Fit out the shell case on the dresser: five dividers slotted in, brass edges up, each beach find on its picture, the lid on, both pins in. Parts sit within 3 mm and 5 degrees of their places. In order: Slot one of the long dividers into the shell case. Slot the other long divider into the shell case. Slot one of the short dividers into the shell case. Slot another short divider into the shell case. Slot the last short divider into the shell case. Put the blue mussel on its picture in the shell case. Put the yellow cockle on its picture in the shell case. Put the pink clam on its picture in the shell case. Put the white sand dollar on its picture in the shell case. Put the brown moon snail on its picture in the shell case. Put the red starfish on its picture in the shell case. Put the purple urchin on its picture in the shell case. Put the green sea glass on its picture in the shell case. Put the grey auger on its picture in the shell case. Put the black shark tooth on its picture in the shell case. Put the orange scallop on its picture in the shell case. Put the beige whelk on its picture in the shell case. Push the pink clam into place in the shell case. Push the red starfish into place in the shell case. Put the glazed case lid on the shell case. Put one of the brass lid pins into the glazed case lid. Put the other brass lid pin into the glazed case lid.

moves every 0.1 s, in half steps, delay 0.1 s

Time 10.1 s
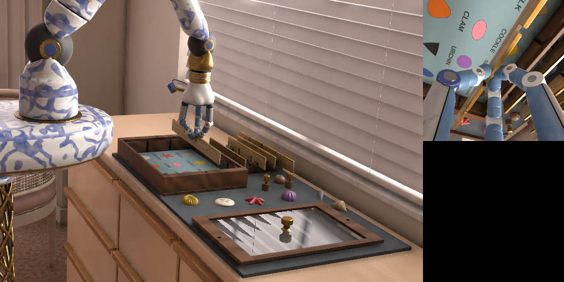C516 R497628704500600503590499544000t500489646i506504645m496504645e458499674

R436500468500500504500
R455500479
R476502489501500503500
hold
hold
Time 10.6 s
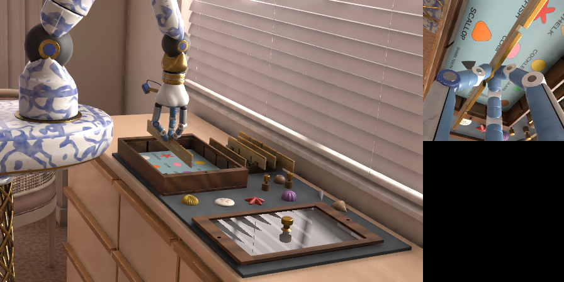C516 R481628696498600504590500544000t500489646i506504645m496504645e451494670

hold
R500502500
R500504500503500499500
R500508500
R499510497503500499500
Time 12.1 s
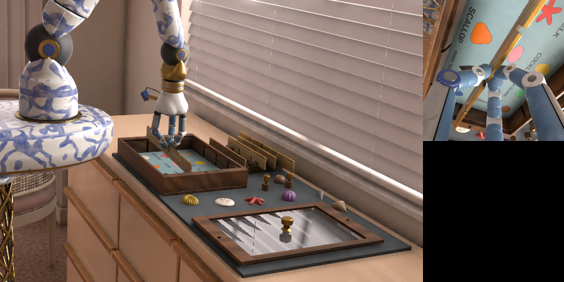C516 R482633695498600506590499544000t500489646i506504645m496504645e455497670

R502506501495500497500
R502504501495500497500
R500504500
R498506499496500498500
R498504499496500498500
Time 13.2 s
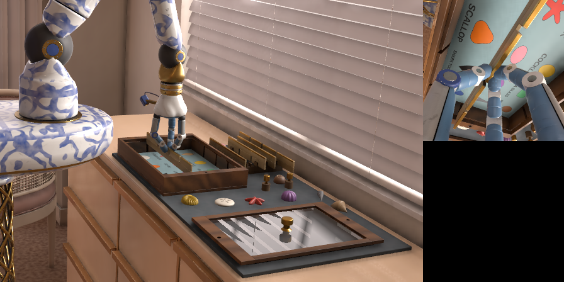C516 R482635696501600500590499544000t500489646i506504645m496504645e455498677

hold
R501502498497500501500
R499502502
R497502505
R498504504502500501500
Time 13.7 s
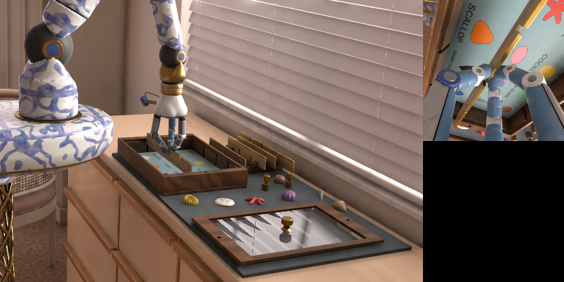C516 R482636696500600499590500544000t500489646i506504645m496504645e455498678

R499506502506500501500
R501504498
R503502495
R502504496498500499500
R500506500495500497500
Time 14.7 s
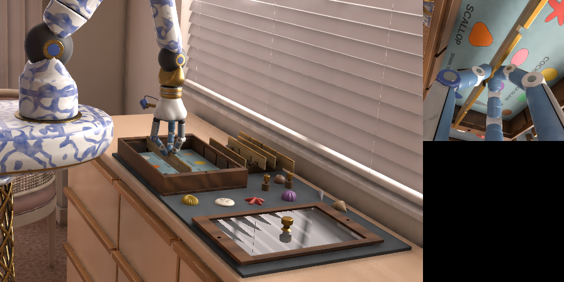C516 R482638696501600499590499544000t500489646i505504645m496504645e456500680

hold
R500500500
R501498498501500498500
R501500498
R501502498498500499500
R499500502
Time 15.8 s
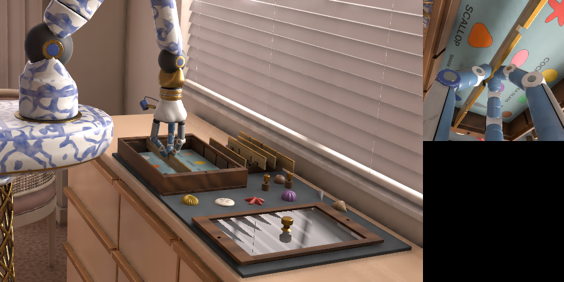C516 R482639696501600501590499544000t500489646i505504645m496504645e458500678

R502504496498500499500
R500506500497500496500
R498504504497500496500
R497502505498500499500
R498504504502500501500
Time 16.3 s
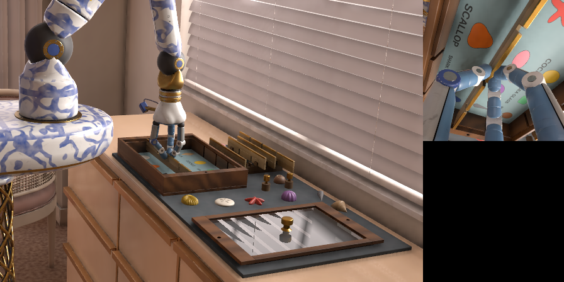C516 R482640696502600500590498544000t500489646i505504645m496504645e458501681

R499506502504500502500
hold
Rt500521487i476486480m524485479
Rt500507496i491495494m509494494
Rt500499500i501500500m499500500
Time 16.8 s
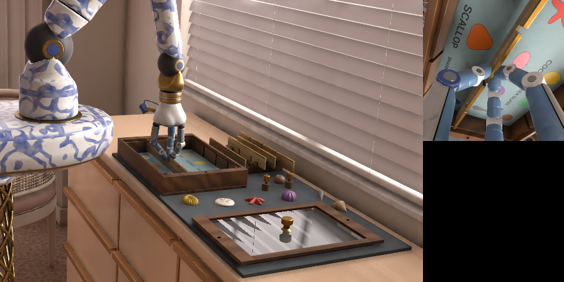C516 R482641696501600501590498544000t500489646i505504645m496504645e459502680

Rt500499500i501500500m499500500
Rt500499500i502501500m499501500
Rt500499499m499501499
Rt500495499i505503500m494503499
Rt500493500i507503501m490505500
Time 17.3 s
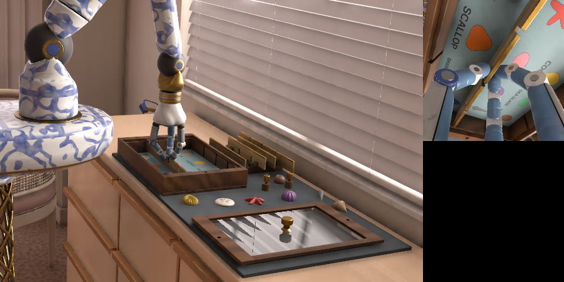C516 R481641697501600501590498544006t500486646i508506645m493506646e459502680

Ri507503501
Rt500498501i505502501m494502501
Ri503501501m498500501
hold
Rt500501500
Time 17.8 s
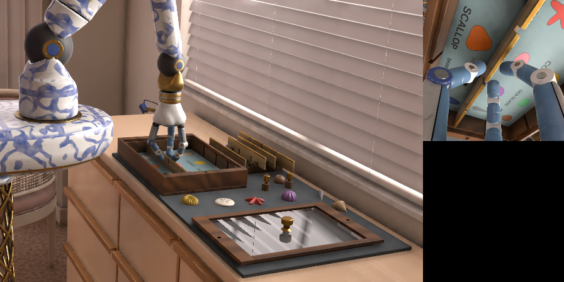C516 R481641697501600501590498544022t500480647i516509647m483509647e459502680

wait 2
R500478500499500502500
R504458502
R522448510499500502500
R547450522e492488479
R576470536499500502500e521512492
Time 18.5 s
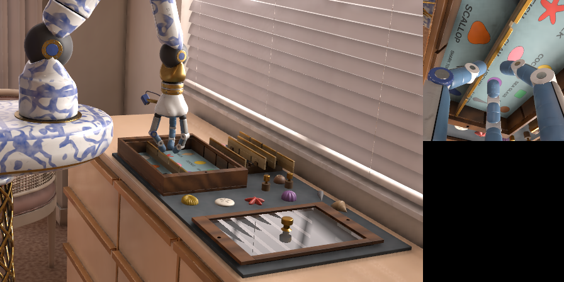C516 R483634697500600501590499544022t500481647i516509647m483509647e455498676

R600492547e544536510
R609502551e553548518
R609502551e554552521
R609500551e553556525
R610502553499500497500e552564526
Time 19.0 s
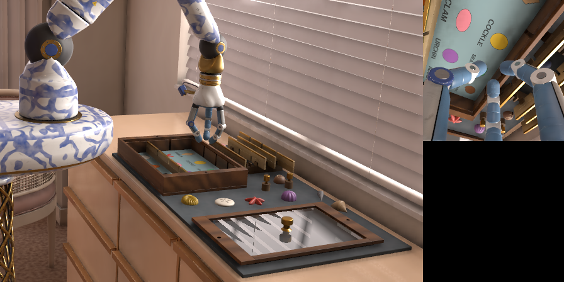C516 R509630710499600500590501544022t500481647i516509647m483509647e465507678

R608502553
R608502553
R604502551
R599502548
R575502537
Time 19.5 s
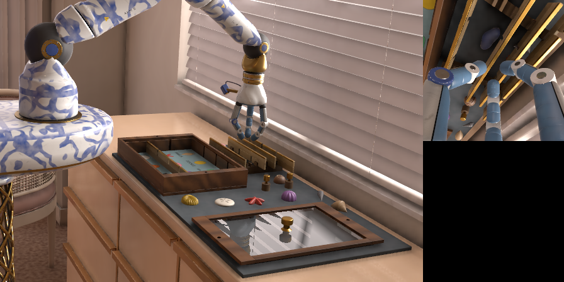C516 R538630724498600500590502544022t500481647i516509647m483509647e479528686

R550502526
R525502512
hold
hold
hold
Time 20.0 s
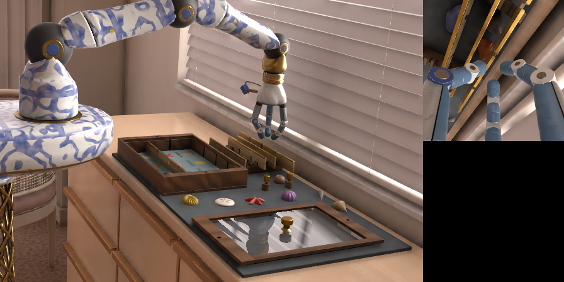C516 R550630730499600500590501544022t500481647i516509647m483509647e484543690

R501518498
R503534495
R503540495
R501534498
R500520500
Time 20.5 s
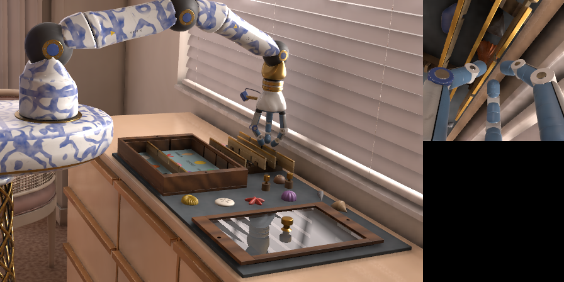C516 R551636729499600500590500544022t500481647i516509647m483509647e485546690

R500506500
hold
hold
Rt500503500i497498500m503499500
Rt500505500i495497500m505497500
hold
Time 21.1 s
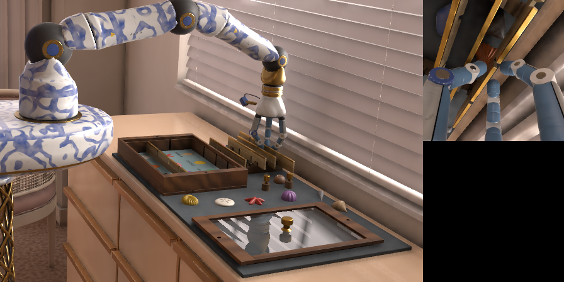C516 R551639729500600500590500544019t500482647i515509647m484509647e485547691

Rt500505500i495497500m505497500
Rt500505500i495497500m505497500
Rt500505500i495497500m505497500
Rt500499500i499499500m505497500
Rt500499499m506496499
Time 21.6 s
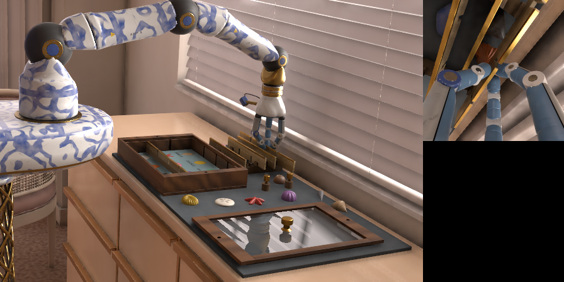C516 R551639729500600500590500544007t500488647i509506648m491506648e485547691

Rt500508496i491494495m508495495
Rt500520490i478487484m520488484
Rt500529482i468481471m529482471
Rt500529480i467480468m531480468
Rm531481469
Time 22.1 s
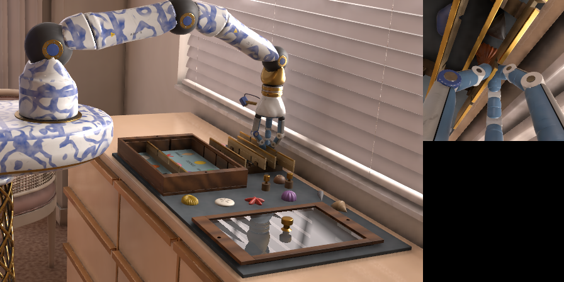C516 R551639729500600500590500544000t500489646i505504646m495504646e485547691

Rm530481470
Rt500528481
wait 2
R500486500
R502472501
R500458500
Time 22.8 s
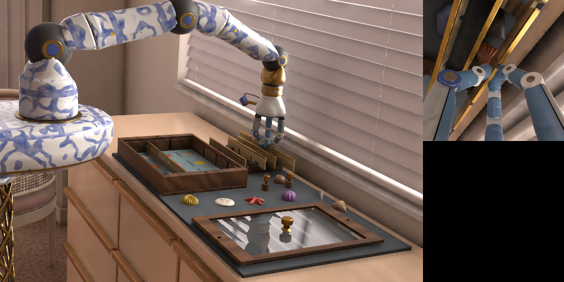C516 R551638729500600500590500544000t500490646i505504646m495504645e485547691

R498452499500496500500
R488460492500478500500
R475476486499460502500
R467490485499448502500
R463498485499440502500
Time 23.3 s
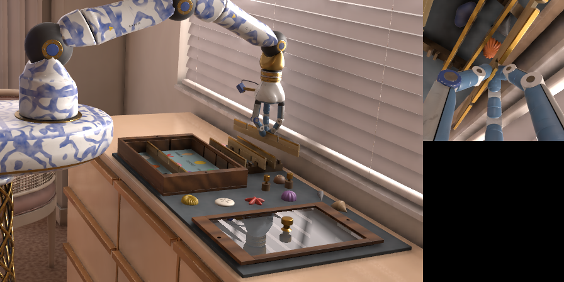C516 R548628728500600500582500558000t500490646i505504646m495504645e483537688

R462500482500438500500
R462498482500440500500
R462498482497440501500
R461500484497438501500
R462500482499438502500
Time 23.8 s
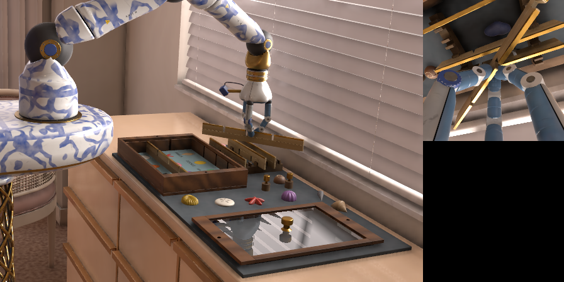C516 R538628723501600500537500593000t500490646i505504646m495504645e480526681

R462498482499440502500
R462500482499440502500
R464500483497438501500
R464500483497438501500
R462500482498440504500e497486470
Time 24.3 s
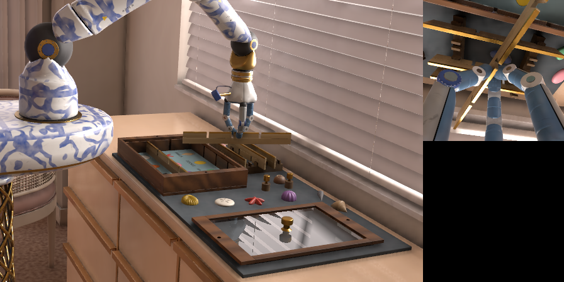C516 R528628718501600499478501598000t500490646i505504646m495504645e477519674

R462498482498440504500e497488468
R464500483499438502500
R463500485499440502500
R462500482499440502500
R462500482499438502500
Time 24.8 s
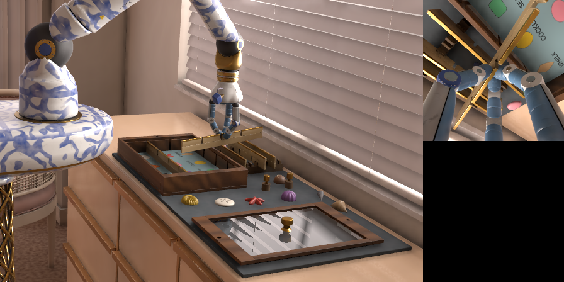C516 R517628713501600498428502570000t500490646i505504646m495504645e475514667

R464500483497438501500
R464500483497440501500
R461500484498440504500
R462498482498440504500
R462498482498438504500
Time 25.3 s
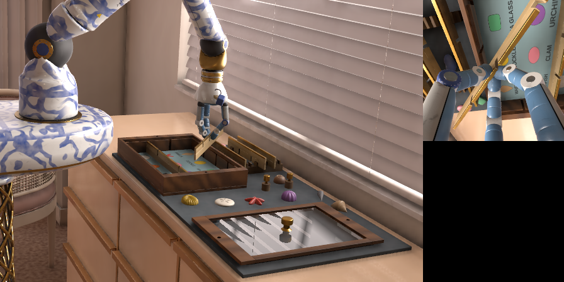C516 R507628709501600497402502518000t500490646i505504646m495504645e473511660

R462500482499438502500
R464502483499442502500
R471500486499452502500
R477500492499464502500
R487500494499480502500
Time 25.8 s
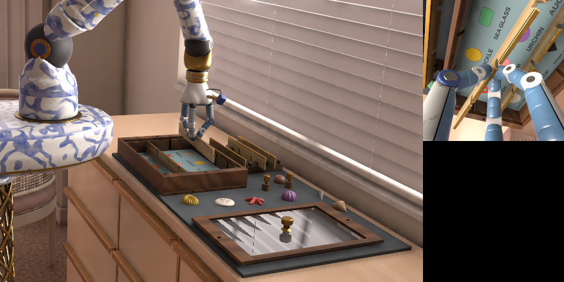C516 R498628704502600497407500464000t500490646i505504646m495504645e470508654

hold
hold
hold
R501502498498500499500
R501506498
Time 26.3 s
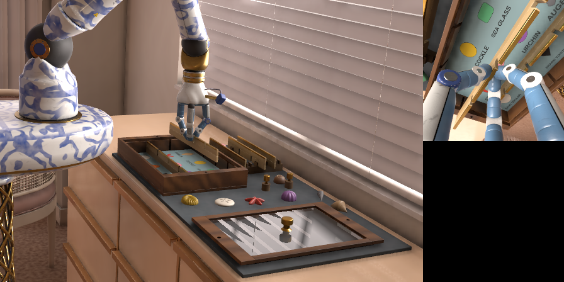C516 R496628703501600496410500456000t500490646i505504646m495504645e470508653

R500510500496500498500
R500512500
R497512501
R498510499
R500508500
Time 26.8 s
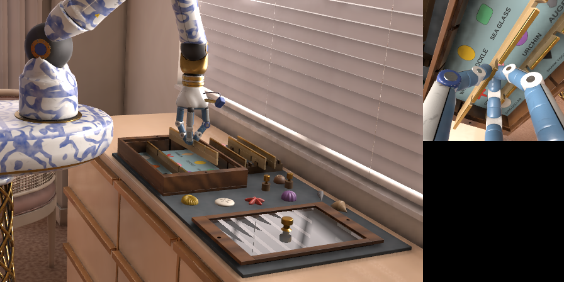C516 R496631703502600495410500456000t500490646i505504646m495504645e471509656

R502508501
R500508500
hold
R498502504
R497502505
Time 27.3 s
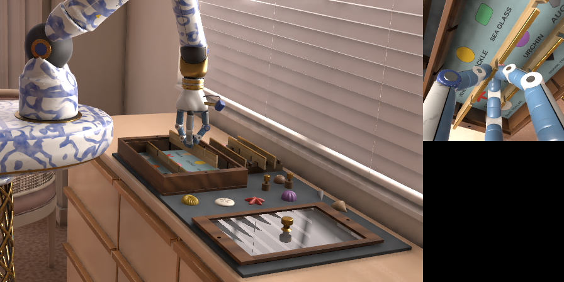C516 R496633703502600495410499456000t500490646i505504646m495504645e472510656

R498504504502500501500
R499504502504500502500
R499504502505500503500
R497506501505500503500
R499506502504500502500
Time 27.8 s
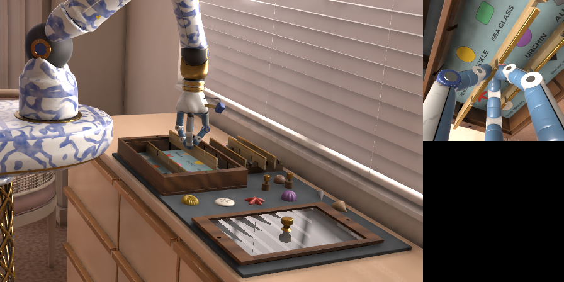C516 R496634703501600497410500456000t500490646i505504646m495504645e473511655

R501506503504500502500
R499504502504500502500
R499504502504500502500
hold
R499500502502500501500
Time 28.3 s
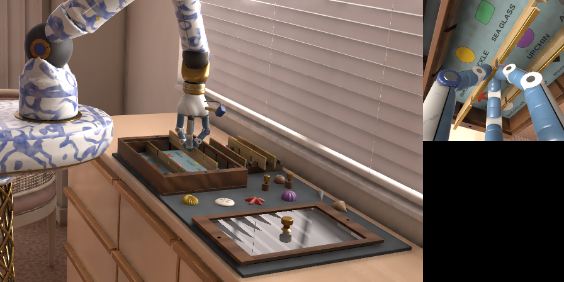C516 R496636703499600500410499456000t500490646i505504646m495504645e474513654

hold
hold
R498500504
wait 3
R500500500
R502502496
R501504498499500497500
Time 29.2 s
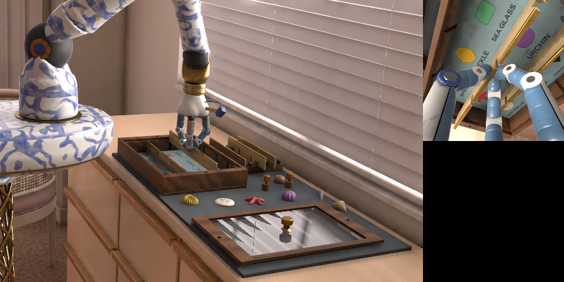C516 R496636703499600500410499456000t500490646i505504646m495504645e474513653

R500506500497500496500i469481470
R498504504496500498500
R497502505
R496504503502500501500
R497506501505500503500
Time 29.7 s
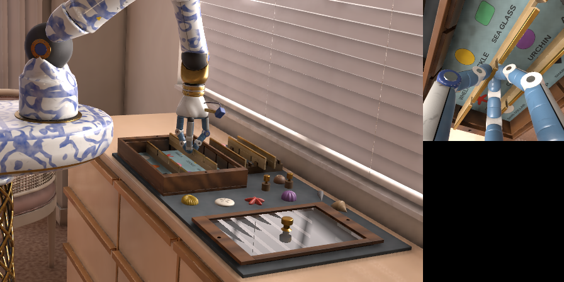C516 R496637703501600499410500456000t500490646i505504646m495504645e475513655

R501504498
R502502496
R502502496
R501504498498500499500
hold
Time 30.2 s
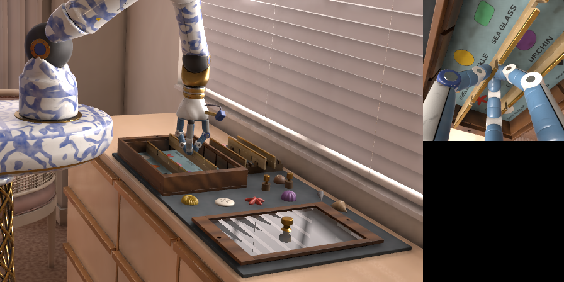C516 R496638703500600501410500456000t500490646i505504645m495504645e475514653

hold
hold
R499500502
R497500505
R497502505502500501500
R499504502504498502500
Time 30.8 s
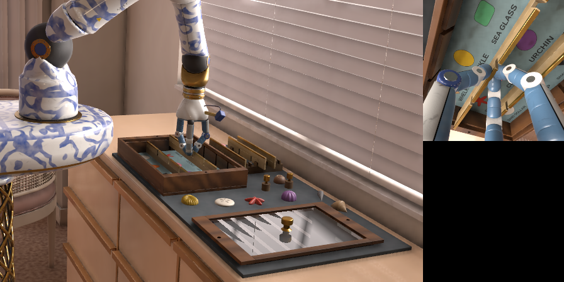C516 R496639703500600500410500456000t500490646i505504646m495504645e475514655

R501502498
R502500496
R502504496498500499500
R500508500495500497500
R498504504
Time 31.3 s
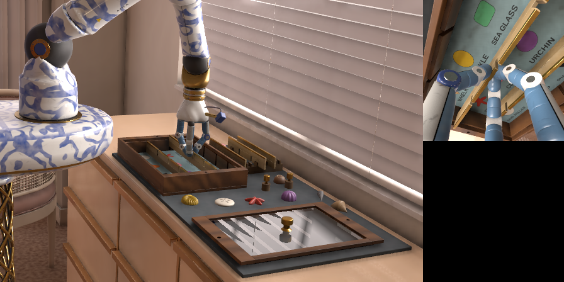C516 R496639703499600501410500455000t500490646i505504645m495504645e476515654

R497500505
R498504504504500502500
R499506502505500503500
R501504498
R502502496
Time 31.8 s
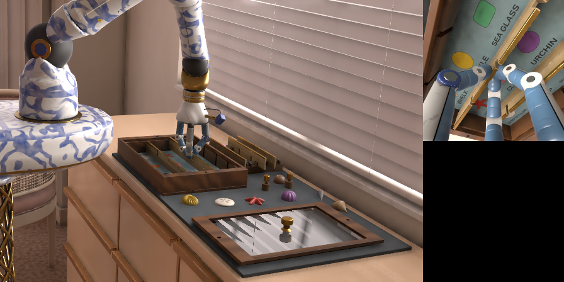C516 R496641703499600501410500456000t500490646i505504646m495504645e477516655

R502502496
hold
hold
Rt500522487i475484479m524485479
R501500498t500508496i491494494m509494494
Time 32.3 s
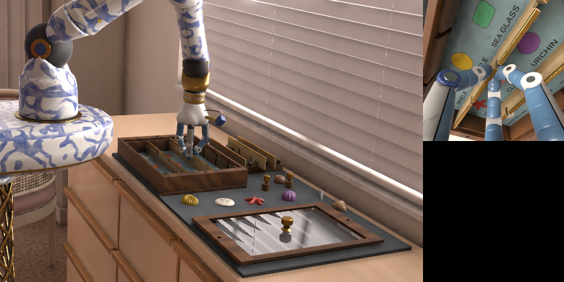C516 R496641703499600501410500455000t500490646i505504645m495504646e477516654

Rt500499500i501500500m499500500
Rt500499500i501501500m499500500
Rt500499500i502501500m499501500
Rt500499499m499501499
Rt500495499i506503499m494503499
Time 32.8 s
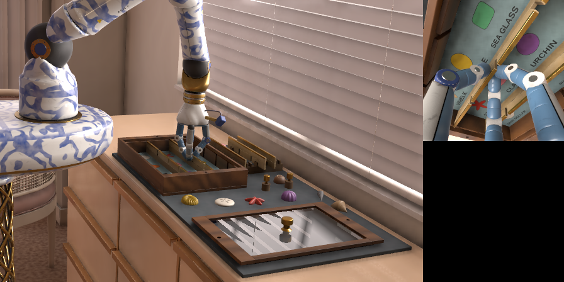C516 R497641703499600501410500456006t500487647i507506646m493506646e477516654

Rt500492500i508503500m490504500
Ri509503500
Rt500498501i506502501m494502501
Rt500501500m498500501
hold
